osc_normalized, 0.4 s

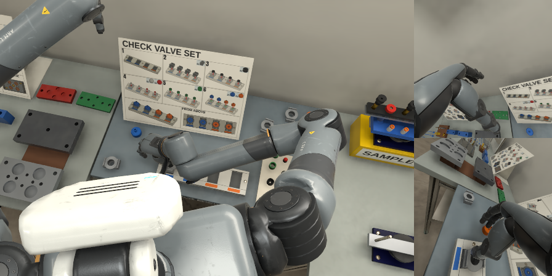R 423 12 69, -1 0 -100, 72 70 -1, 57, tips 17 10 124, 27 83 125, 6 83 125, -13 41 66. L 624 47 506, 0 0 -100, -100 0 0, 96, tips 17 13 122, 29 -106 123, 6 -107 125, -18 -107 121. Camera 24 -73 1032, 41 -9 -91, -21 -98 0

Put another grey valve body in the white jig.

[0.072, 0.264, -0.025, -0.004, -0.006, -0.421, -0.18, 0.000, 0.000, 0.000, 0.000, 0.000, 0.000, 0.000, 0.000, 0.000, 0.000, 0.000, 0.000, 0.000, 0.000, 0.000, 0.000, 0.000, 0.000, -1.00, 0.000, 0.000, 0.000, 0.000, 0.000, 0.000, 0.000, 0.000, 0.000, 0.000, 0.000, 0.000]
